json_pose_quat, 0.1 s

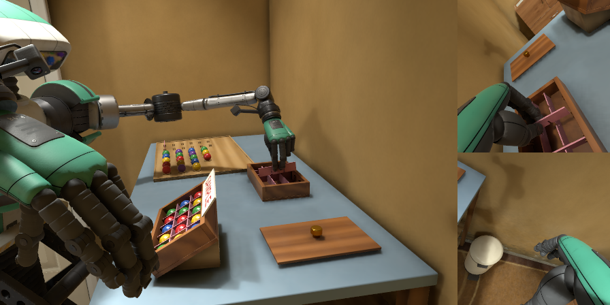R 520 -377 216, 0 0 -100, 100 0 0, 96, tips 15 -12 123, 21 106 124, 4 106 125, -13 107 122, -28 104 102. L 648 317 70, 8 -5 -100, -38 92 -7, 0, tips 15 -41 125, 23 -53 126, 6 -54 125, -10 -41 57, -22 -42 51. Base. Camera 700 -593 377, -20 94 -28, 98 19 -5
{"right": {"position": [0.520, -0.377, 0.216], "rotation": [0.000, -0.707, -0.707, 0.000], "gripper": 0.096, "thumb": [0.015, -0.012, 0.123], "index": [0.021, 0.106, 0.124], "middle": [0.004, 0.106, 0.125], "ring": [-0.013, 0.107, 0.122], "little": [-0.028, 0.104, 0.102]}, "left": {"position": [0.648, 0.317, 0.070], "rotation": [0.035, -0.196, 0.979, -0.031], "gripper": 0.000, "thumb": [0.015, -0.041, 0.125], "index": [0.023, -0.053, 0.126], "middle": [0.006, -0.054, 0.125], "ring": [-0.010, -0.041, 0.057], "little": [-0.022, -0.042, 0.051]}, "base": [0.000, 0.000, 0.000]}

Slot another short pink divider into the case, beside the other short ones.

{"left": {"position": [0.647, 0.317, 0.067], "thumb": [0.016, -0.052, 0.121], "index": [0.022, -0.046, 0.123], "middle": [0.005, -0.049, 0.123], "ring": [-0.011, -0.041, 0.057], "little": [-0.021, -0.041, 0.051]}}
